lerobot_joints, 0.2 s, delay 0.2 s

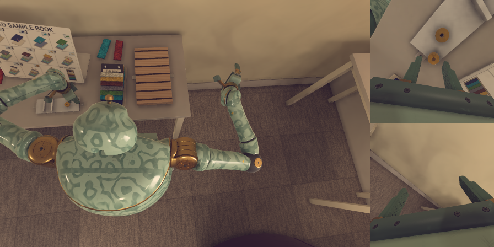R joints -21 70 35 128 -159 71 -54, 478 -488 204, 82 -21 -53, 46 -30 84, 110. L joints 92 70 -100 122 108 -93 27, 387 318 47, 0 -1 -100, 80 60 0, 44. Torso joints 335. Base. Camera -27 -168 1102, 26 -10 -96, 0 -100 10
{"right_j1.pos": -21.2, "right_j2.pos": 70.3, "right_j3.pos": 35.5, "right_j4.pos": 127.8, "right_j5.pos": -159.3, "right_j6.pos": 71.2, "right_j7.pos": -54.0, "right_grip.pos": 100, "left_j1.pos": 92.2, "left_j2.pos": 70.5, "left_j3.pos": -100.5, "left_j4.pos": 122.2, "left_j5.pos": 108.5, "left_j6.pos": -93.0, "left_j7.pos": 27.4, "left_grip.pos": 40, "t1.pos": 335.1, "forward.pos": 0.0, "left.pos": 0.0, "turn_left.pos": 0.0}

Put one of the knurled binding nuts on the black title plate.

{"right_j1.pos": -21.2, "right_j2.pos": 70.3, "right_j3.pos": 35.5, "right_j4.pos": 127.8, "right_j5.pos": -159.3, "right_j6.pos": 71.2, "right_j7.pos": -53.9, "right_grip.pos": 100, "left_j1.pos": 90.0, "left_j2.pos": 70.3, "left_j3.pos": -100.8, "left_j4.pos": 121.1, "left_j5.pos": 105.9, "left_j6.pos": -90.7, "left_j7.pos": 25.9, "left_grip.pos": 40, "t1.pos": 335.1, "forward.pos": 0.0, "left.pos": 0.0, "turn_left.pos": 0.0}
